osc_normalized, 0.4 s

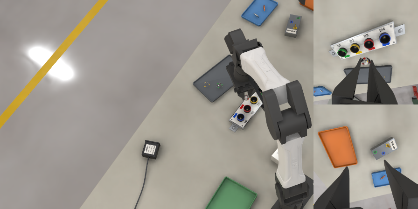R 398 -294 117, -2 5 -100, -3 100 5, 75. L 351 120 69, 15 -10 -98, 52 86 -1, 19. Camera -99 792 1516, 40 -29 -87, -75 -65 -13

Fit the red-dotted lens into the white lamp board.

[0.000, 0.000, 0.000, 0.000, 0.000, 0.000, -1.00, -0.063, 0.038, -0.062, 0.028, 0.046, 0.000, 0.53]
